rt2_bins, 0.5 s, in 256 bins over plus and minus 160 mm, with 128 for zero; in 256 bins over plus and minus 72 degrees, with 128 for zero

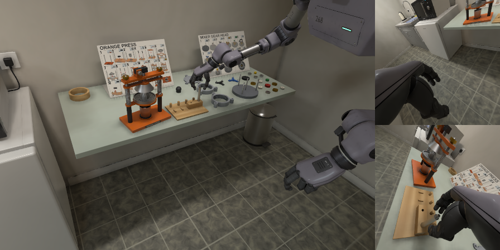R 346 -470 906, -1 0 -100, 99 -17 -1, 37, tips 15 20 124, 23 72 126, 5 73 125, -11 40 66, -27 37 59. L 200 256 947, -14 -15 -98, -99 10 12, 59, tips 15 -9 124, 24 -84 125, 5 -84 126, -11 -40 66, -27 -37 60. Base. Camera 654 650 1479, -18 -79 -58, -98 18 6

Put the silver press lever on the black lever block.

0 128 128 102 128 128 128 198 128 132 128 127 121 127 128 123 128 128 128 128 128 128 128 128 128 128 128 128 128 97 128 128 128 128 128 128 128 128 128 128 128 128 128 128 128 128 128 128
